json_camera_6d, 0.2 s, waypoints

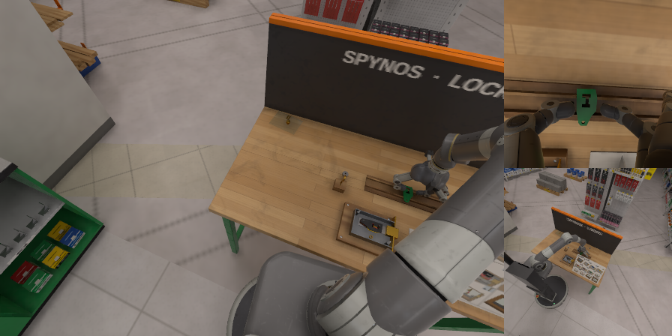R 635 93 956, 3 55 84, 93 29 -22, 39, tips 0 -33 158, 30 124 157, 0 30 160, -30 125 157. Base. Head 17 58. Camera 1735, 0 -54 -84
{"arm": {"position": [0.635, 0.093, 0.956], "rotation": [0.362, -0.785, 0.502, 0.932, 0.288, -0.221], "gripper": 0.039, "thumb": [0.000, -0.033, 0.158], "index": [0.030, 0.124, 0.157], "middle": [0.000, 0.030, 0.160], "ring": [-0.030, 0.125, 0.157]}, "base": [0.000, 0.000, 0.000], "head": [0.297, 1.004]}

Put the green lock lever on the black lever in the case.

{"arm": {"position": [0.634, 0.097, 0.962], "rotation": [0.361, -0.787, 0.501, 0.932, 0.287, -0.222], "gripper": 0.039, "thumb": [0.000, -0.032, 0.158], "index": [0.030, 0.124, 0.157], "middle": [0.000, 0.030, 0.160], "ring": [-0.030, 0.125, 0.157]}, "base": [0.000, 0.000, 0.000], "head": [0.297, 1.003]}
